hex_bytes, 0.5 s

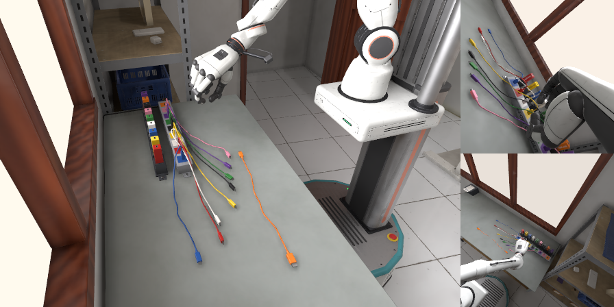R -85 500 943, -36 93 -2, -59 -25 -77, 12, tips 24 43 154, 25 90 156, 9 62 106, -14 57 94, -31 56 85. Base. Camera 651, 0 61 80, 100 0 0

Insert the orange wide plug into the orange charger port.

AA296F8099BAA82B11E9B800800800800800800800800800800800800800800800800800800
